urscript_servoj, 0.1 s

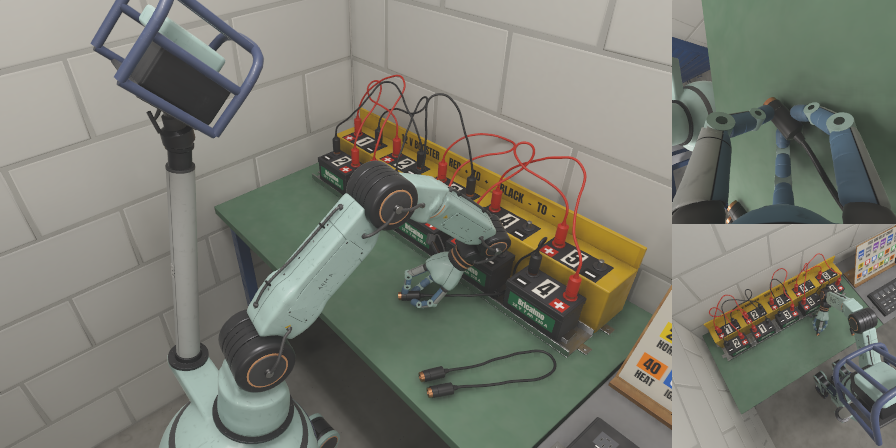R joints 9 32 90 23 83 23, 401 21 19, -48 44 -76, 56 -52 -65, 23, tips 0 -21 145, 17 7 145, -16 8 145. Torso joints 126. Base. Camera -265 -626 949, 45 65 -61, 80 -60 -5
servoj([0.1646, 0.5525, 1.5636, 0.3962, 1.4566, 0.3960])
rq_move(215)
set_thumb([0.000, -0.021, 0.145])
set_index([0.017, 0.007, 0.145])
set_middle([-0.016, 0.008, 0.145])
set_torso([0.126])
set_base([0.000, 0.000, 0.0000])

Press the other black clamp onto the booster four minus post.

servoj([0.1613, 0.5369, 1.5717, 0.3874, 1.4428, 0.4039])
rq_move(241)
set_thumb([0.000, 0.000, 0.135])
set_index([-0.008, -0.004, 0.129])
set_middle([0.008, -0.004, 0.130])
